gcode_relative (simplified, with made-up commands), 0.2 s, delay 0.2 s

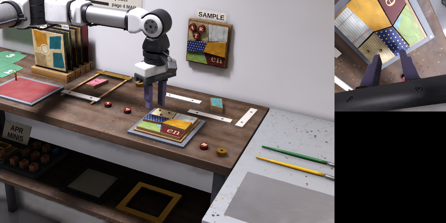R 689 -261 64, 0 -2 -100, -97 26 -1, 34. Camera -239 -882 592, 76 47 -44, 55 -83 5

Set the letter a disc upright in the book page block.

G91 G1 X1.5 Y32.5 Z-8.5 A0.1 B0.1 C-11.3 S34.2
